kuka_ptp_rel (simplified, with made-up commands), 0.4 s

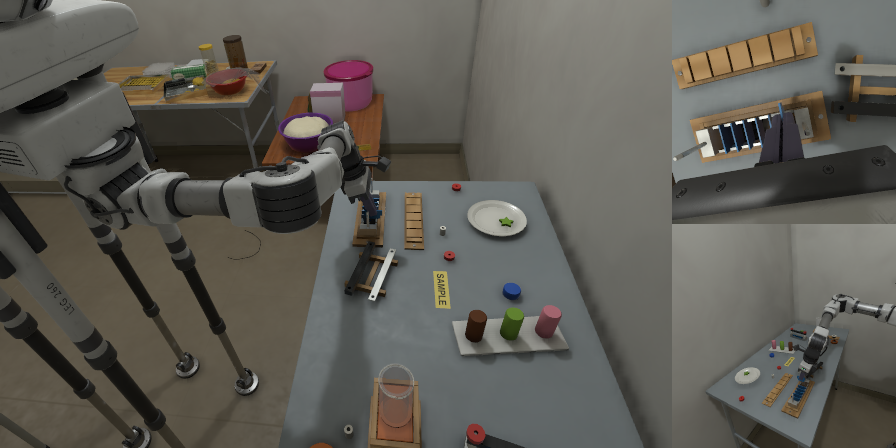R joints 6 100 -103 112 -105 77 97, 619 359 75, 33 7 -94, 21 -98 1, 1. Torso joints 623. Base. Camera 859 -423 736, -31 69 -65, 94 34 -9

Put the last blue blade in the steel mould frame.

PTP_REL {A1 -0.74, A2 -0.91, A3 -1.19, A4 0.87, A5 -1.53, A6 -0.18, A7 1.98}
GRIP(0.4)
